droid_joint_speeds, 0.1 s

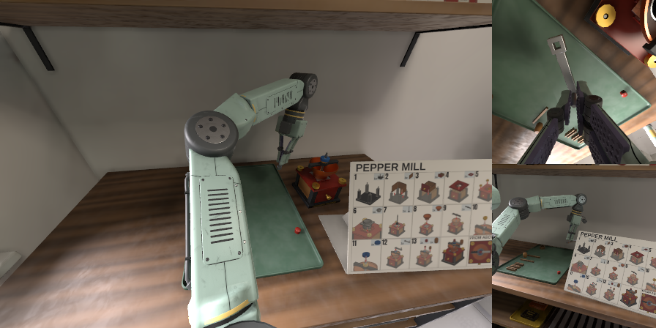R joints -23 121 96 67 58 111 -5, 757 -97 171, -18 15 -97, -64 -77 0, 7. Torso joints 607. Base. Camera 244 5 495, 82 5 -57, 6 -100 0

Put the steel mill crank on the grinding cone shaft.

[0.10, 0.09, 0.15, -0.41, -0.52, 0.02, -1.84, 1.00, 0.000, 0.000, 0.000, 0.00]
